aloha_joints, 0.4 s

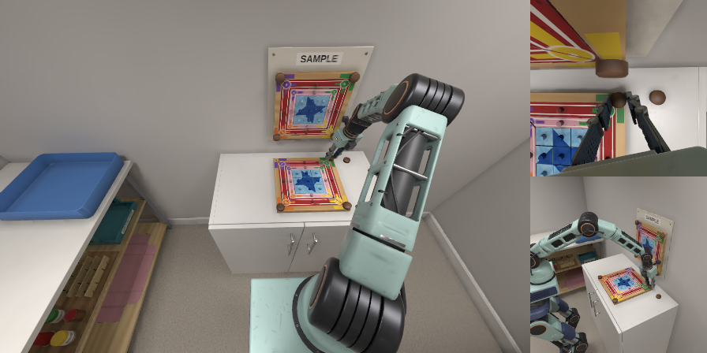R joints 30 58 13 74 -1 37 -38, 665 -209 849, 26 8 -96, 26 -97 -1, 33. Torso joints 378. Base. Camera -3 133 1509, 63 -1 -77, -2 -100 0
[0.520, 1.004, 0.222, 1.290, -0.019, 0.646, -0.666, 0.24, 0.378, 0.000, 0.000, 0.000]

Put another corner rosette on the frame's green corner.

[0.520, 1.007, 0.222, 1.292, -0.019, 0.642, -0.666, 0.31, 0.378, 0.000, 0.000, 0.000]
